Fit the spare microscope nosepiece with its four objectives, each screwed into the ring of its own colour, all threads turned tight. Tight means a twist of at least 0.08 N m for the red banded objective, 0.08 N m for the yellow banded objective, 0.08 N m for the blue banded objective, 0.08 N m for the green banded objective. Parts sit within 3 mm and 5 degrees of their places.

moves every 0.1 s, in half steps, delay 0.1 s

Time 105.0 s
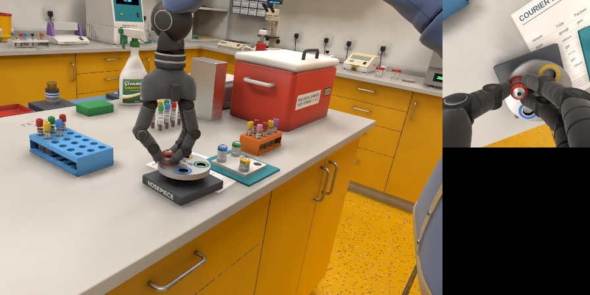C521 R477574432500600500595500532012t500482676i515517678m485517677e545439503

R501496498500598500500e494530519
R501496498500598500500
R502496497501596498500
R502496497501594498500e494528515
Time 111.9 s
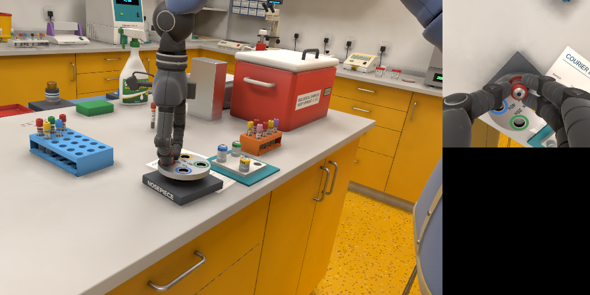C521 R478574431500600500513500599013t500483676i515517678m485519677e547432497

R501496498502602501500
R501496498502602501500
R501496498500600500500e493532521
R501498498500598500500
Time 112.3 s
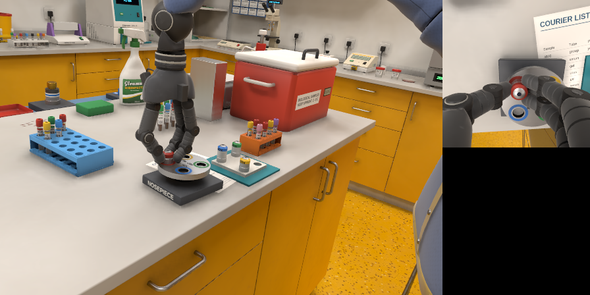C521 R477574432500600500578500563012t500483676i515517678m485519678e545438503

R502496497501596498500
R502496497501598498500e491530516
R502498497503598499500
R502496497502598501500
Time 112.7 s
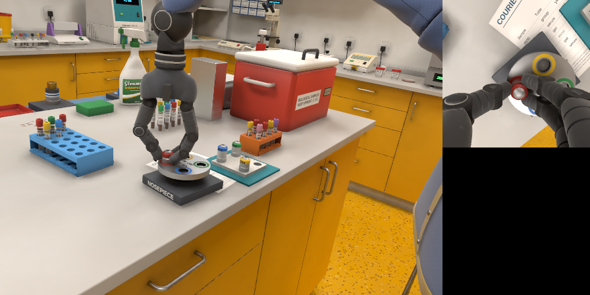C521 R477574433500600500600500495012t500483676i515517678m485518678e544444507

R502496497500594500500e495528518
R503496495500592500500e499508506
R503496495500592500500
R503496495500594500500e497520510
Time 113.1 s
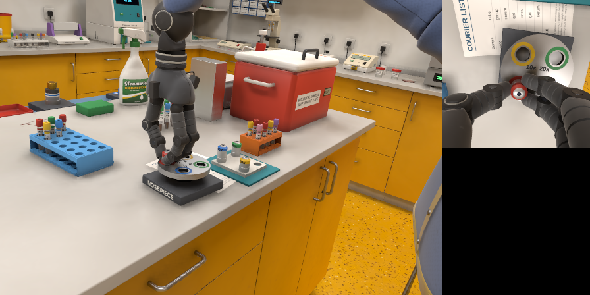C521 R477574433500600500572500431012t500483676i515517678m485518677e544448510

R503496495501596498500
R501496494501596498500
R501496494500596500500e495526513
R501496494502598501500
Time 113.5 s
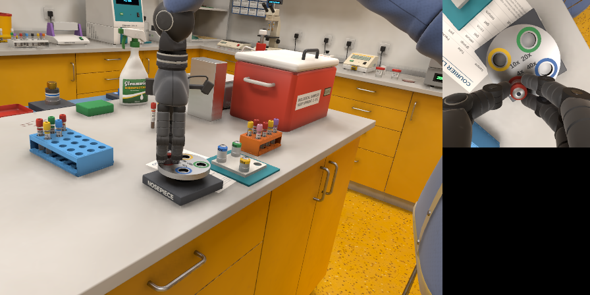C521 R478574433500600500510500401012t500482676i515516678m485518677e543453512

R502496492502598501500
R502496492500596500500e495526513
R501496494500598500500e496522511
R502496492500598500500
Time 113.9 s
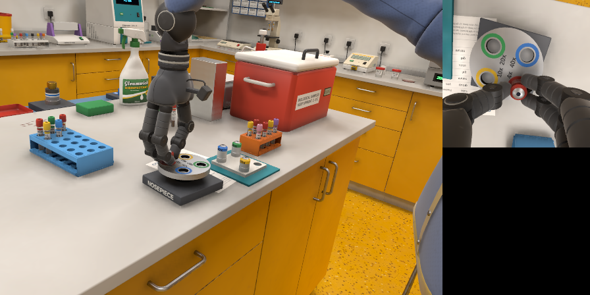C521 R479574433500600500441500419012t500482676i515516678m485518677e542457515

R500496491500598500500e495526509
R498496495500598500500i500493497m500489496e494522506
R497496496502576501500i500496498m500488495
R498496499502540501500i500498499m500486495
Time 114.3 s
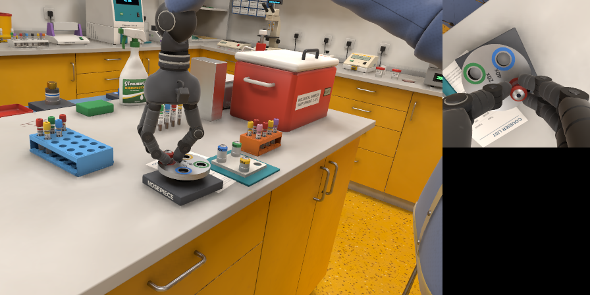C521 R479574432500600500402500478011t500483676i515511676m485520678e541462516

Rt500515494m500484495
hold
hold
R498496499500526500500e509468489
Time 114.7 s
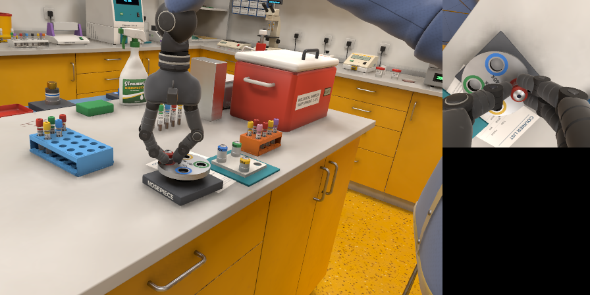C521 R479574432500600500400500495009t500484676i515510676m485521678e540463516

R498496499500550500500e514440476
R497496501500538500500i500501500m500483494e512454484
R499496502500516500500i500503501m500484494
Rm500482493
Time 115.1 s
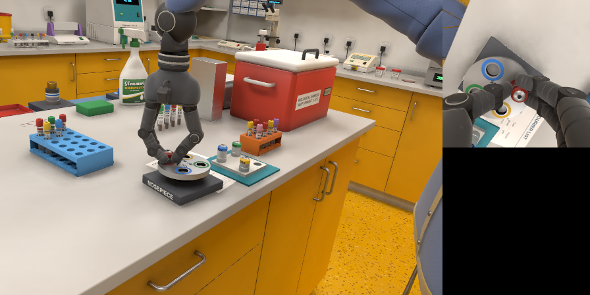C521 R479574431500600500402500518009t500484676i515508675m485521679e542455513

hold
hold
hold
hold
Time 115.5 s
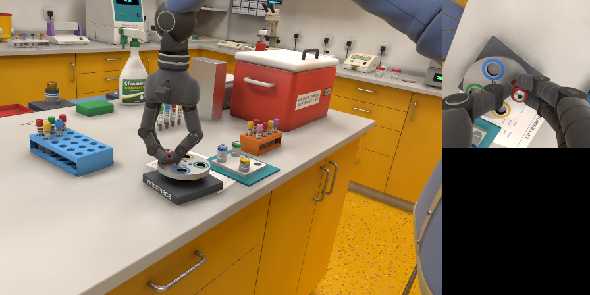C521 R479574432500600500402500519009t500484676i515509676m485522678e542454513

hold
R499494497t500508497i500501501m500489497
R501492498500496500500t500501500i500501500m500499500
R501488498500484500500t500499500m500501500
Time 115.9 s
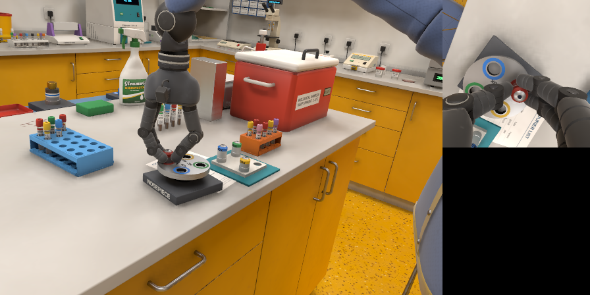C521 R479574432500600500402500519009t500484676i515509676m485522679e542454513

R501482498500466500500t500497500i500503500m500502500
R500482500500440500500t500496499i500504499m500503499e508478493
R500486500500416500500t500493499i500510500m500506499e509474491
R500494500500412500500t500493500i500512501m500504499e507478492
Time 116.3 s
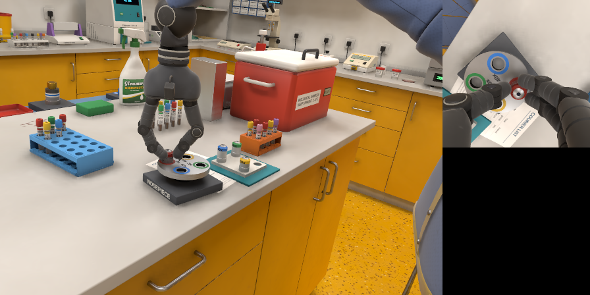C521 R479571432500600500400500493015t500481676i515512676m485524679e543451512

R501502498500420500500i500510502m500500499
R500508500500430500500m500497500
R500510500500442500500e500496496
R501508498500462500500e500496496
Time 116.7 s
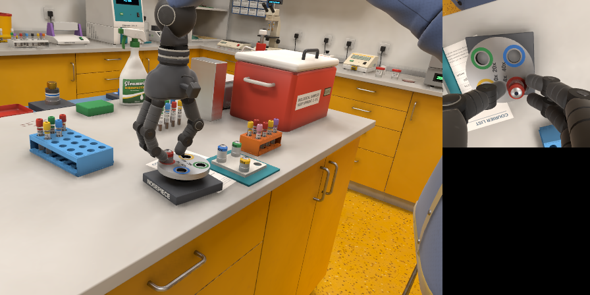C521 R479572432500600500421500438028t500474676i515523677m485527678e544447510

hold
Ri500501501
R501498498500500500500
hold
